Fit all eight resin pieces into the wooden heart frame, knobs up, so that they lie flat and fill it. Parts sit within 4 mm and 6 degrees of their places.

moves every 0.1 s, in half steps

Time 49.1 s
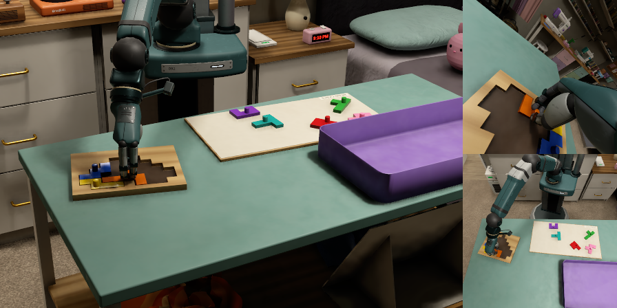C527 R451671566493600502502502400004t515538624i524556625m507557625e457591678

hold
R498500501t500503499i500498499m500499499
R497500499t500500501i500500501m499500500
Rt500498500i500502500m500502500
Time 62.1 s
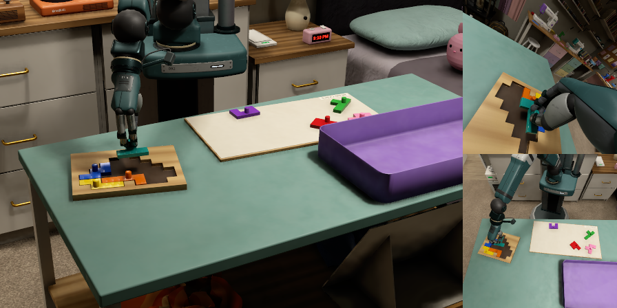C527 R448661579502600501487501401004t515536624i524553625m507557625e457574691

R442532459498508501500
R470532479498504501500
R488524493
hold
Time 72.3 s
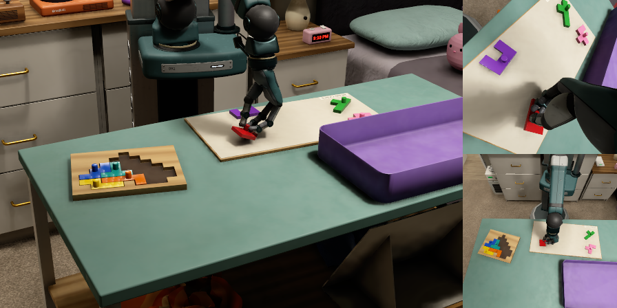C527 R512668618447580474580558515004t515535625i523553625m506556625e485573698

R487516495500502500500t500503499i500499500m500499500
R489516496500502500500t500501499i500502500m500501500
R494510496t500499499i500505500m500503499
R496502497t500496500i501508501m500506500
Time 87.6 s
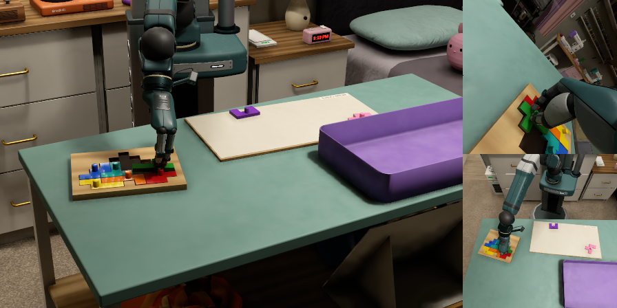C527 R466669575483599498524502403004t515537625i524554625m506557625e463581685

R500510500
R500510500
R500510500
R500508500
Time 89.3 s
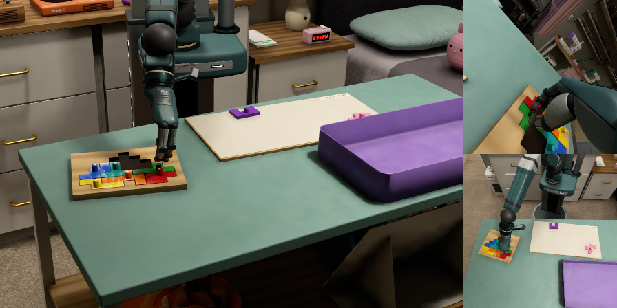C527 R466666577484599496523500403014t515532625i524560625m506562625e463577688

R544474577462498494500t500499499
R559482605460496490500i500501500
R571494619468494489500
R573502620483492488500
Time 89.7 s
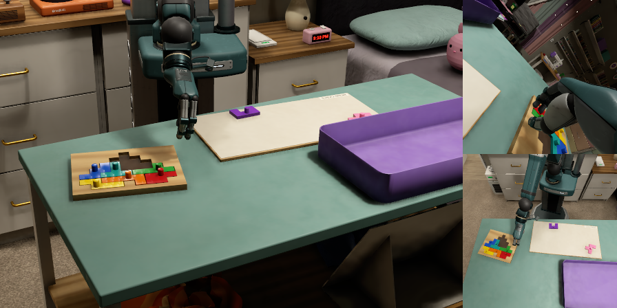C527 R479662597491594468525471408019t515529624i524564625m506564625e466563706

R574502617495490489500
R577502618501488488500
R577502618506488488500
R578502616514486491500
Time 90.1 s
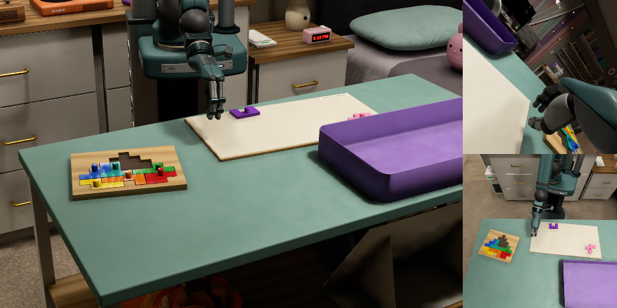C527 R492662619499594465529466410020t515529624i524564625m506564625e468556723

R578502611524484495500
R576500601538484501500
R568498590546486507500
R552498566539490508500
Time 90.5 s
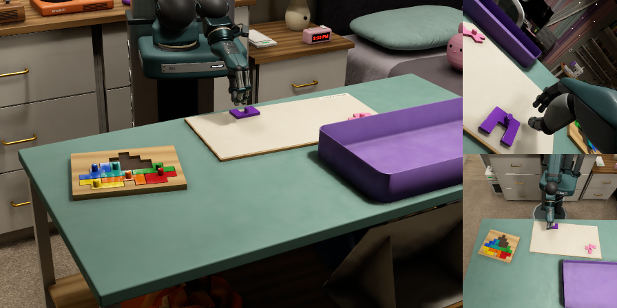C527 R508662644503599488539488409020t515529624i524564625m506564625e468553735

R536498543525492506500
R521500521515496504500
hold
hold
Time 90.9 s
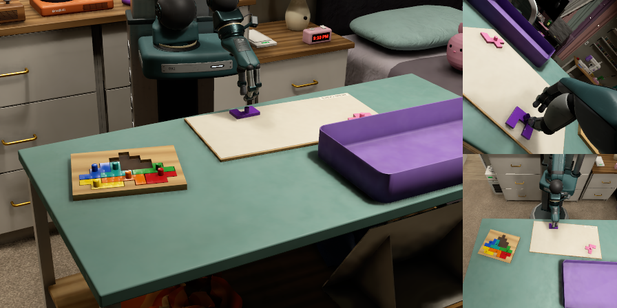C527 R512662651500600500543500409020t515529624i524564625m506564625e468553737

hold
hold
hold
R501518497
R501534497
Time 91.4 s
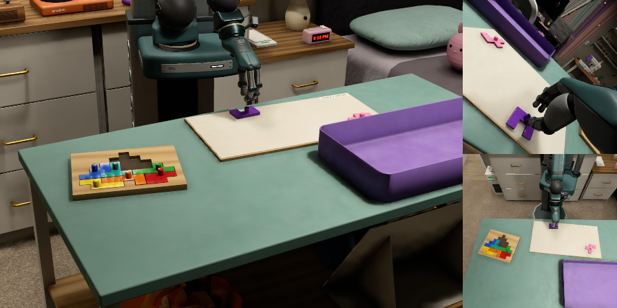C527 R513663650500600500543500409020t515529624i524564625m506564625e469553735

R500536496
R499530498t500503500i500498500m500497500
R500522500i500499500m500498500
R500514500i500498500m500498500
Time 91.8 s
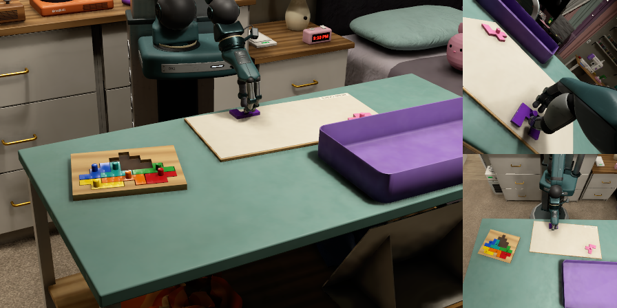C527 R513670650500600500542500409016t515531624i524563625m506562625e471554730

R500506500t500502500
Rt500498500i500501500
Rt500502500i500499500m500498500
Rt500503500i500496500m500495500
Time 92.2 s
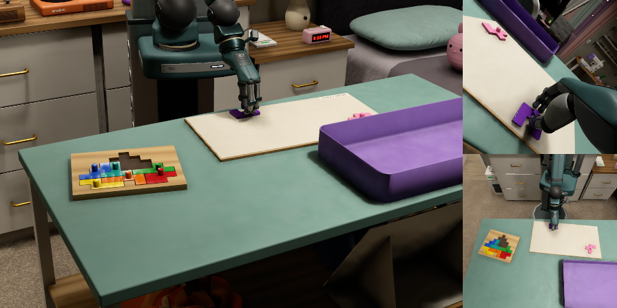C527 R513670650500600500542500409015t515532624i524562625m506561625e471554730

Ri500496500
Rt500503500i500496500m500495500
Rt500503500i500496500m500495500
Rt500499500i500496500m500495500
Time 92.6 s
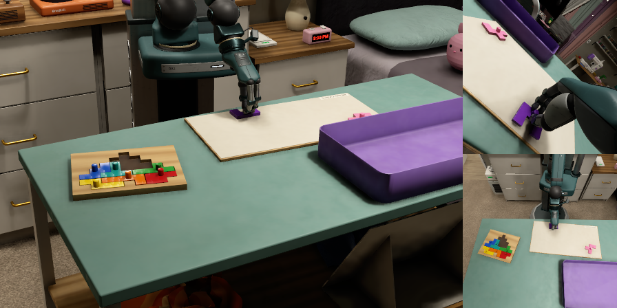C527 R513670650500600500543500409007t515535624i524557625m506556626e471554730

Ri500496500m500500499
Ri500495500
Ri500495500
Rt500504499i499499499m500497499
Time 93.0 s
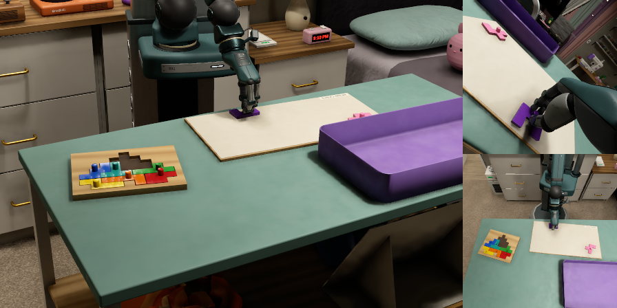C527 R513670650500600500543500409007t515533624i524553626m506556625e471554730

Rt501507498m500495499
R499498498t501505499m500496500
R500488500m500498500
R498476501t500505499i500498499m500497499
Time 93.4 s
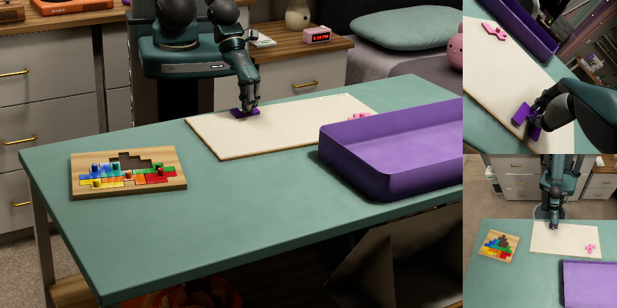C527 R513670650500600500542500409005t516534624i523555625m506554625e471554731

R496460497498498501500
R493452490498496505500
R483464475497486512500
R474484459495478522500
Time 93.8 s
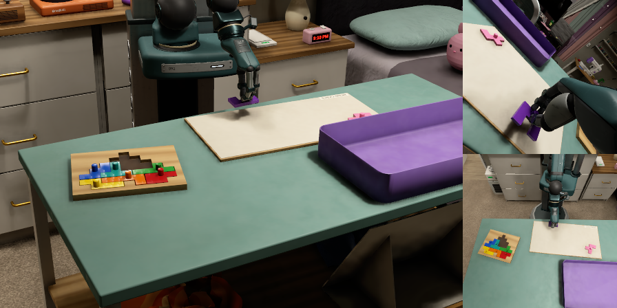C527 R511661647495600498547501412005t516534624i524554625m506554626e469553735

R473508458495478522500
R477522467495482518500t500506498m500496498
R486524480498488510500t500507498
R494518492t500506498
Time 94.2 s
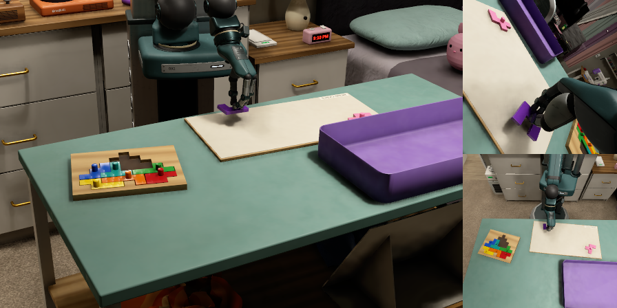C527 R506664640483598494558505418005t516535624i524554625m507554625e470555728

R497510499t499504499
R498502501500500500500
R500500500
hold
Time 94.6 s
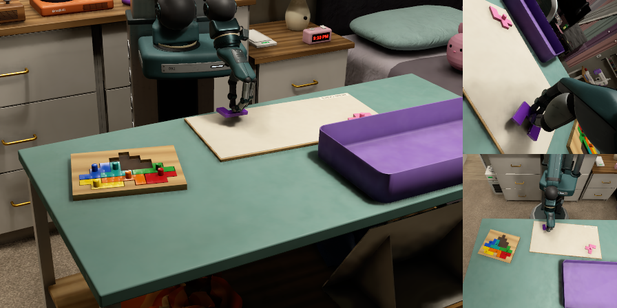C527 R506666640482598494558506419005t516534624i524554625m507554625e471555727

R500502500498498501500
R501508502495490504500
R503514501495484509500
R503516501496488506500
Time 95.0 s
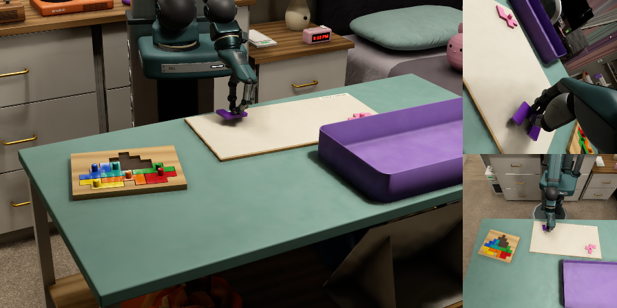C527 R506667640480597491563506422005t516534624i524554625m507554625e471555726

R500514500499496503500t500504499i500499500m500497499
R497512499t500501500i500499500m500499500
R495510498500502500500t500499500i500501500m500501500
R495508498t500497500i500503500m500503500
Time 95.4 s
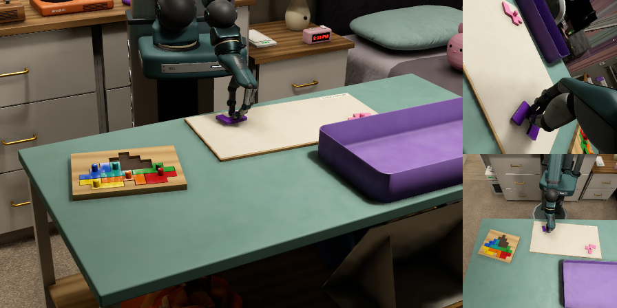C527 R506670640479597490564506423006t516533624i524554625m507555626e472556725

R497502499t500495500i500506500m500505500
R500492500t500493499i501510500m500510499
R500484500500502500500t500497500i500510501m500508500
R498474501501510493500t499500500i500505501m500505500
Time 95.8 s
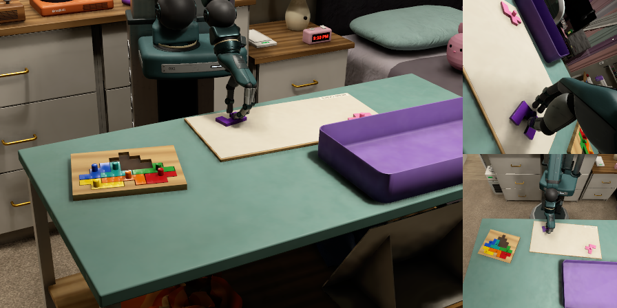C527 R505669640479597490563506423021t516527624i524563625m507563625e472556725

R497470499504522485500
R495476498507536477500
R493484499507544472500t500501500
R496490500506536475500
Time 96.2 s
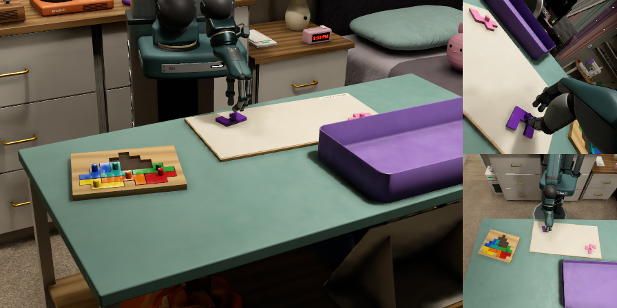C527 R505664640493600497544501410021t515529624i524565626m507565625e470554729

R496494500504524485500
R497498499503512492500
hold
hold
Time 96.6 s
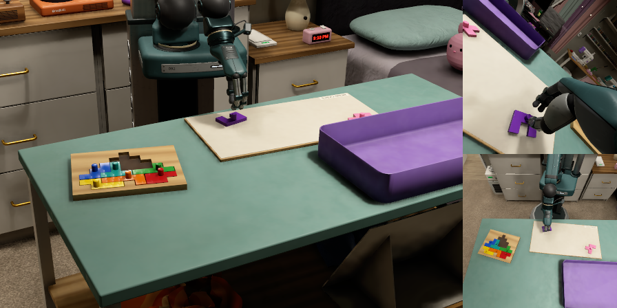C527 R505663640500600500533500406020t515529624i524565626m507565625e469554730

R497514499
R497528499
R497532499
R498526501i500499500m500499500
